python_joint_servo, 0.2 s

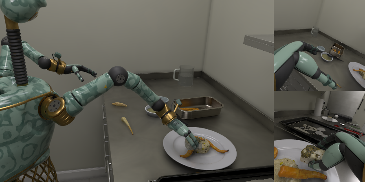R joints 129 27 -21 80 100 48 -13, 384 -556 80, 34 -47 -81, -64 -75 16, 34, tips 12 14 105, 18 60 105, 3 61 105. L joints 146 38 63 140 46 41 -6, 353 -35 250, 14 -88 -45, -98 -17 2, 81, tips 13 10 103, 18 -89 104, 3 -89 105. Torso joints 695. Camera -373 -813 609, 76 53 -38, 57 -82 2
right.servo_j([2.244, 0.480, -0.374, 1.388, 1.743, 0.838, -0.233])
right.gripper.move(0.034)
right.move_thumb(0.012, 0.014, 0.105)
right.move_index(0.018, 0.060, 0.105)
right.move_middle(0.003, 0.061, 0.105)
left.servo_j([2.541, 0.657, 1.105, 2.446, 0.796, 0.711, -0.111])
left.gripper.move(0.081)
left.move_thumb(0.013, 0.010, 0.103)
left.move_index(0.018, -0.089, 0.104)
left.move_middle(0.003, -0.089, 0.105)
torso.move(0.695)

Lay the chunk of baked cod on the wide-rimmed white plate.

right.servo_j([2.080, 0.593, -0.315, 1.112, 1.763, 0.821, -0.365])
right.gripper.move(0.019)
right.move_thumb(0.013, 0.020, 0.104)
right.move_index(0.018, 0.057, 0.105)
right.move_middle(0.003, 0.058, 0.105)
left.servo_j([2.542, 0.661, 1.103, 2.448, 0.796, 0.709, -0.113])
